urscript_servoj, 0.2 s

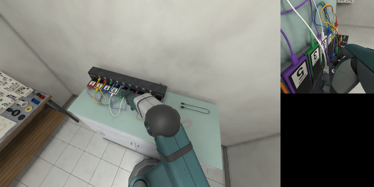R joints -86 54 87 -19 -64, 141 726 91, 58 49 -65, -66 75 -3, 4, tips 17 35 106, 18 61 108, 6 45 62. Torso joints 863. Base. Head 60 55. Camera -24 236 784, 29 50 -82, 87 -50 0
servoj([-1.4926, 0.9454, 1.5205, -0.3314, -1.1178])
rq_move(246)
set_thumb([0.017, 0.035, 0.106])
set_index([0.018, 0.061, 0.108])
set_middle([0.006, 0.045, 0.062])
set_torso([0.863])
set_base([0.000, 0.000, 0.0000])
set_head([1.0458, 0.9593])

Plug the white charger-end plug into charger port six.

servoj([-1.4776, 1.0004, 1.4358, -0.3064, -1.1180])
rq_move(255)
set_thumb([0.020, 0.054, 0.093])
set_index([0.021, 0.042, 0.097])
set_base([0.000, 0.000, 0.0004])
